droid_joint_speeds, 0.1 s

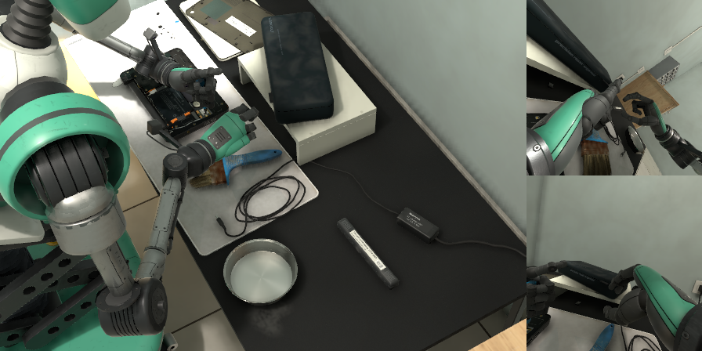R joints 29 23 -55 105 111 36 -69, 534 52 146, 57 48 -67, 79 -7 61, 32, tips 15 23 125, 24 70 125, 6 70 125, -10 40 66, -21 39 59. L joints 49 50 -64 69 2 63 127, 493 154 131, -28 -96 4, -96 28 -1, 0, tips 67 -94 80, 23 -42 60, 5 -41 60, -12 -35 47, -29 -43 56. Torso joints 6. Camera 126 -988 1412, 24 56 -79, 88 -47 -6

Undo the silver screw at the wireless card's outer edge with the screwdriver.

[0.00, 0.00, 0.00, -0.01, 0.00, 0.00, 0.00, 0.67, 0.000, 0.000, 0.000, 0.000, 0.000, 0.000, 0.000, 0.000, 0.000, 0.000, 0.000, 0.000, 0.000, 0.000, 0.000, 0.46, -0.26, -0.29, -0.65, -0.48, 0.80, 0.36, 1.00, 0.000, 0.000, 0.000, 0.000, 0.000, 0.000, 0.000, 0.000, 0.000, 0.000, 0.000, 0.000, 0.000, 0.000, 0.000, 0.000]
